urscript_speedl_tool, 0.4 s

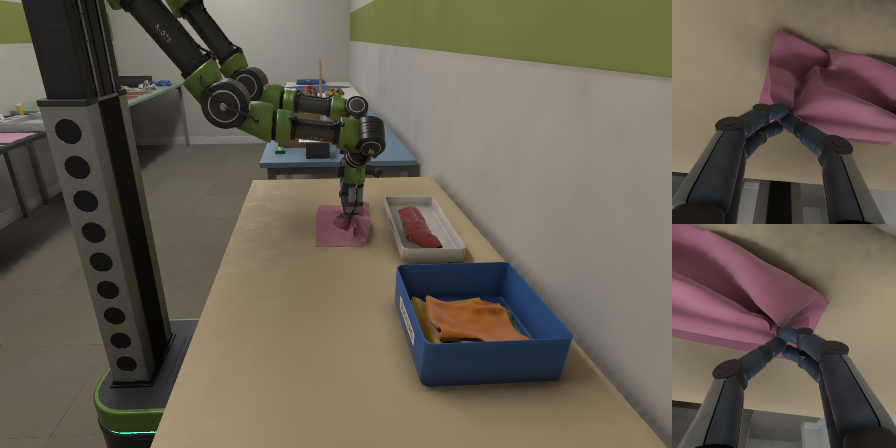R 33 446 1092, -10 99 -3, 39 1 -92, 0, tips 0 -7 145, 12 4 147, -12 4 146. L 35 440 1298, -16 99 -1, 11 1 -99, 0, tips 0 5 145, 12 -5 146, -12 -7 146. Base. Camera 524, 0 40 91, 100 0 0

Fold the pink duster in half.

speedl(in_tool([-0.071, -0.025, 0.043, 0.03, -0.16, 0.00]), a=5) # right
rq_move(255) # right
set_thumb([0.000, 0.000, 0.000]) # right
set_index([0.000, 0.000, 0.000]) # right
set_middle([0.000, 0.000, 0.000]) # right
speedl(in_tool([-0.078, -0.003, 0.056, 0.01, -0.15, 0.03]), a=5) # left
rq_move(255) # left
set_thumb([0.000, 0.000, 0.000]) # left
set_index([0.000, 0.000, 0.000]) # left
set_middle([0.000, 0.000, 0.000]) # left
set_base([0.000, 0.000, 0.000])
